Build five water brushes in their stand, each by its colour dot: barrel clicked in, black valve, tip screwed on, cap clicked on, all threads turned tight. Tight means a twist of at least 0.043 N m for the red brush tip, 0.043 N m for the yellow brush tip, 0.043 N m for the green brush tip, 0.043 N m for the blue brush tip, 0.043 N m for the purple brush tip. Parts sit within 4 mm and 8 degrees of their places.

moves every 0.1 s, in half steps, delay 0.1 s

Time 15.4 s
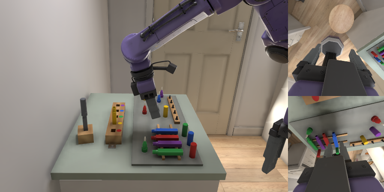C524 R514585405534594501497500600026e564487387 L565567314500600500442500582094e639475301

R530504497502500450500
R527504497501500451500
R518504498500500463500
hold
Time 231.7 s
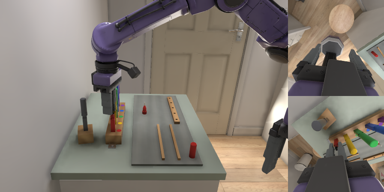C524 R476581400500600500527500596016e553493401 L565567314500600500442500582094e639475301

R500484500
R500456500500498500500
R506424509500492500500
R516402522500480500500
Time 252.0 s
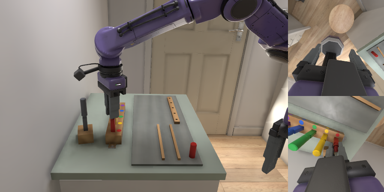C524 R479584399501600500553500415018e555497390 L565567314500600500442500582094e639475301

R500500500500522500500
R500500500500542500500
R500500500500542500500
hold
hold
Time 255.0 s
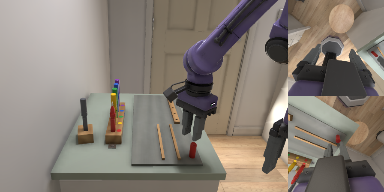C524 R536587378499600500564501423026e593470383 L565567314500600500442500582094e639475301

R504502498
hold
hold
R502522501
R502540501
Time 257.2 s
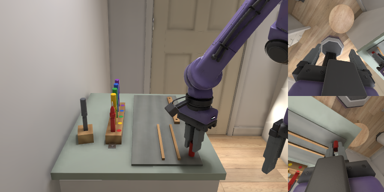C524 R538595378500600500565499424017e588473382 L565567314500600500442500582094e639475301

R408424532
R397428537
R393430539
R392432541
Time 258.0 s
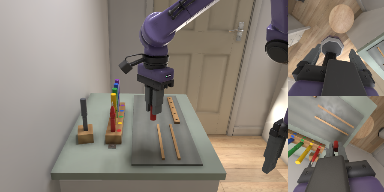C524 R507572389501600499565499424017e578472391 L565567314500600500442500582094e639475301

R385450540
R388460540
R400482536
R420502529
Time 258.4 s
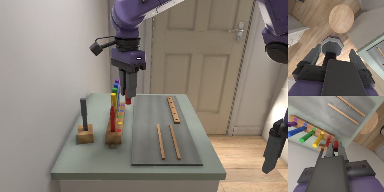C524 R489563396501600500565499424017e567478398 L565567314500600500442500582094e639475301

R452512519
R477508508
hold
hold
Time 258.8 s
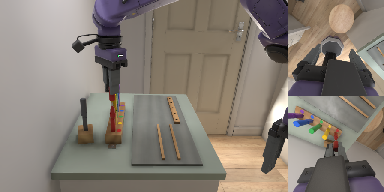C524 R479564400501600500565499424017e559485401 L565567314500600500442500582094e639475301

R501500498
hold
hold
hold
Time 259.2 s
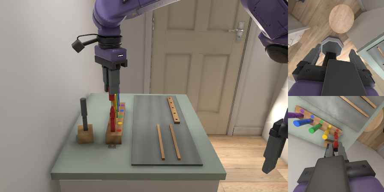C524 R479564400500600500565500424017e559485401 L565567314500600500442500582094e639475301

R501500498
hold
R500500497
hold
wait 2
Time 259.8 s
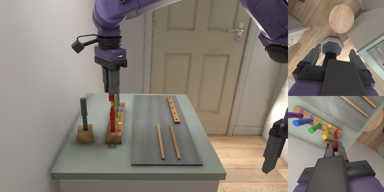C524 R478564399500600500565499424017e559485401 L565567314500600500442500582094e639475301

R502508501
R502520504
R502536504502500501500
R500546503
R500548500
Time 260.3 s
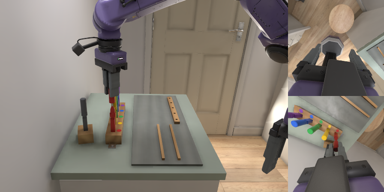C524 R479567400500600500565500424017e558486401 L565567314500600500442500582094e639475301

R501548498
R501548498
R500548500
R500536500
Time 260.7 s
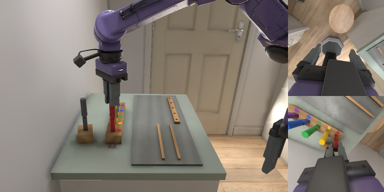C524 R479574399500600500565500424017e557488400 L565567314500600500442500582094e639475301

hold
hold
hold
hold
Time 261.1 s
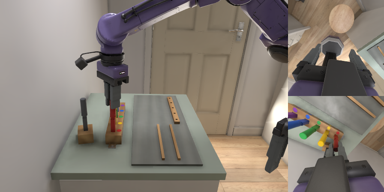C524 R479575399498600500565501424017e556489399 L566567314499600500442500582094e639475301

hold
R498512503
R498498503
R498496503
hold
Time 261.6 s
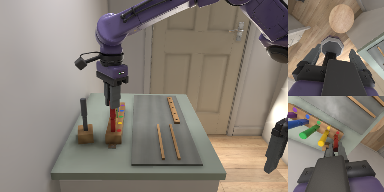C524 R479575399499600500565501424017e556489400 L566567314500600500442500582094e639475301

hold
R502496501
hold
hold
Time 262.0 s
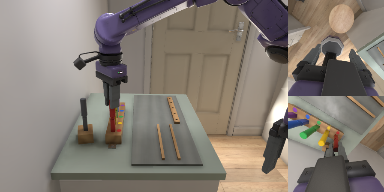C524 R479575399500600500565500424017e556488400 L565567314500600500442500582094e639475301

R500496500500500500510
R502496501500500500509
hold
hold
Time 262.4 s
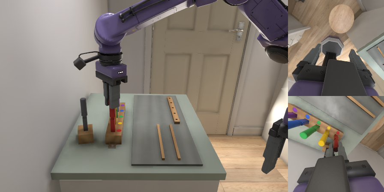C524 R479575399500600500565500424017e556488400 L565567314500600500442500582094e639475301

hold
hold
R500486500
R500462500
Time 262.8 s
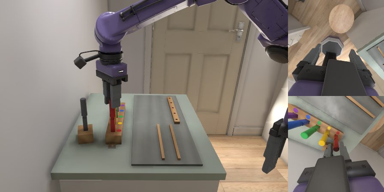C524 R479574400500600500565500424026e557488400 L565567314500600500442500582094e639475301

R520438500
R554428500
R592432502500500500534
R618442504
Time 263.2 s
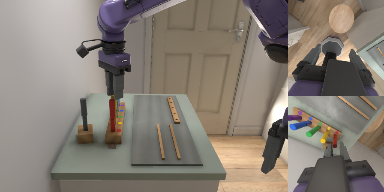C524 R483566400500600500565500424028e560483400 L565568314500600500442500582094e639475301

R629454506
R633464507
R626472507
R613480504
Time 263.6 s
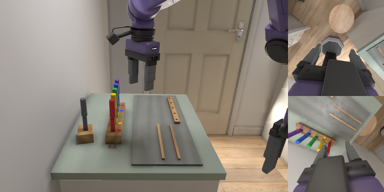C524 R503558400499600500565500424060e577470398 L565567314500600500442500582094e639475301

R584488503
R550494502
hold
hold
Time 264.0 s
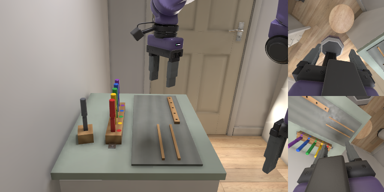C524 R516556401499600500565500424060e591464398 L565567314500600500442500582094e639475301

hold
hold
hold
hold
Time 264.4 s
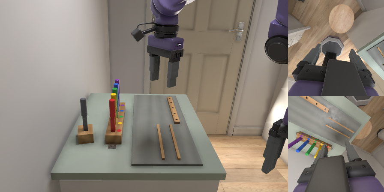C524 R516556401500600500565500424060e591463398 L565567314500600500442500582094e639475301

hold
R502498501
R502498501
hold
hold
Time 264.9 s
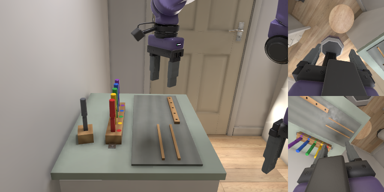C524 R516556401500600500565500424060e591463398 L565567314500600500442500582094e639475301

hold
hold
hold
R500500500
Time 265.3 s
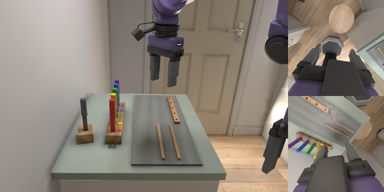C524 R516556401500600500565500424060e591463398 L565567314500600500442500582094e639475301

hold
hold
hold
hold
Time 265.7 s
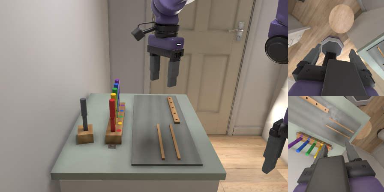C524 R516556401500600500565500424060e591463398 L565567314500600500442500582094e639475301

done
